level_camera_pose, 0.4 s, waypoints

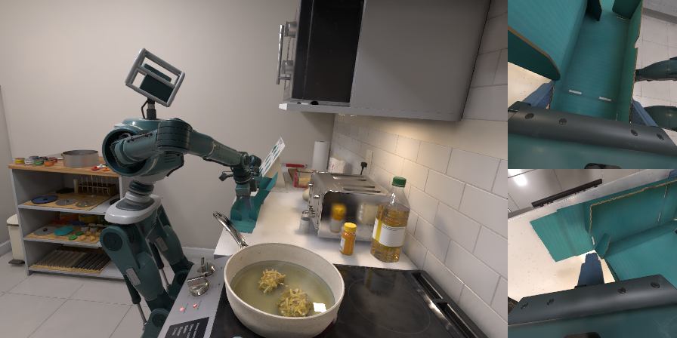R 5 393 972, 22 94 25, 11 -27 96, 0. L 9 451 1192, -5 79 -62, -100 1 9, 110. Base. Camera 470, 1 24 97, 100 -6 0
R501598493522594525511473596000 L502613548495579438400501509110 B500500500

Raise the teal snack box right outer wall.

R502604472504600504511495599000 L502613548495579439400501509106
